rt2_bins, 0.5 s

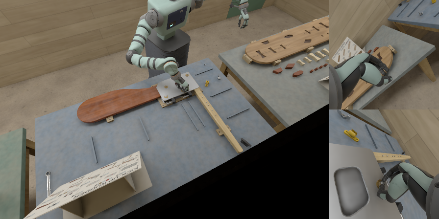R 591 -349 47, 0 0 -100, 97 26 0, 4, tips 13 26 91, 16 46 92, 5 38 52. L 466 355 150, 1 0 -100, -98 20 -1, 12, tips 13 -27 104, 18 -52 105, 3 -52 105. Base. Camera 1018 -820 845, -42 31 -85, 62 78 -3

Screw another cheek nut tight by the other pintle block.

0 128 126 128 127 128 58 255 128 128 128 128 128 128 128 128 128 128 128 128 128 128 128 214 128 128 128 128 128 128 128 128 128 128 128 128
